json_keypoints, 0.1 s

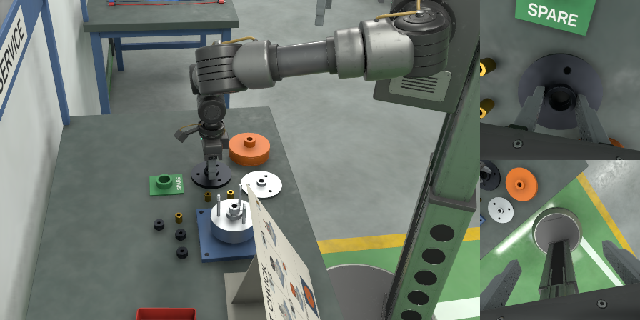R 300 -101 410, 0 0 -100, 0 -100 0, 110. L 517 156 23, 0 0 -100, 43 -90 0, 42. Base. Camera 130 1256 957, 21 -76 -61, -96 -29 3
{"right": {"points": [299.8, -100.9, 530.2, 299.8, -35.9, 410.3, 299.8, -165.9, 410.2]}, "left": {"points": [517.4, 155.2, 143.4, 530.4, 127.6, 23.3, 503.9, 183.5, 23.5]}, "base": [0.0, 0.0, 0.000]}

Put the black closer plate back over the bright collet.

{"left": {"points": [517.5, 155.0, 144.3, 528.0, 133.0, 24.2, 506.7, 177.8, 24.4]}}
